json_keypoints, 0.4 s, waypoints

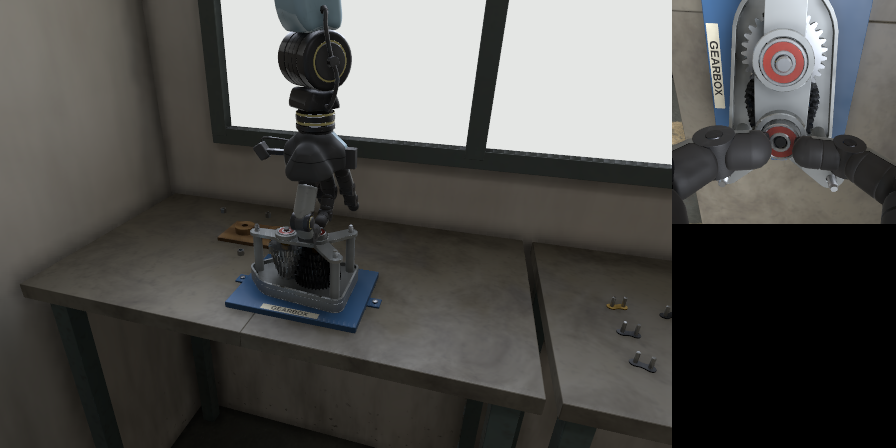R 554 249 120, 0 -1 -100, 83 56 -1, 14, tips 0 -21 153, 30 124 158, 0 16 153, -30 120 161. Camera 147 -300 463, 57 70 -43, 78 -63 1
{"arm": {"points": [554.2, 250.5, 240.3, 540.5, 239.4, 120.5, 568.3, 258.1, 120.2], "thumb": [0.0, -20.8, 152.7], "index": [30.3, 123.9, 157.6], "middle": [0.0, 16.0, 152.9], "ring": [-30.3, 120.2, 160.9]}}

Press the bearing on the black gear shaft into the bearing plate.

{"arm": {"points": [555.5, 249.3, 221.6, 545.7, 242.0, 101.8, 563.3, 253.9, 101.5], "thumb": [0.0, -14.8, 153.7], "index": [30.3, 111.0, 167.7], "middle": [0.0, 9.0, 153.9], "ring": [-30.3, 110.2, 168.8]}}
